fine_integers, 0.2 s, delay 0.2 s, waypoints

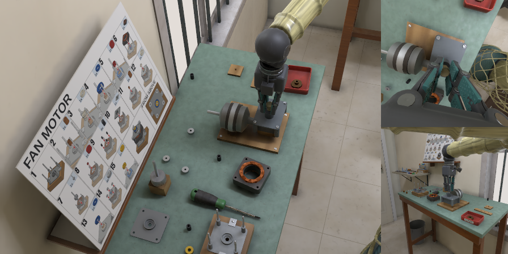R 648 -106 131, 0 0 -100, -100 -2 0, 17. Camera 446 786 1278, 27 -53 -80, -93 -34 -9
64846,-10616,13082,-22399,22017,-21,1653

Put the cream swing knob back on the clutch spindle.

64850,-10542,13353,-22417,22026,-54,787
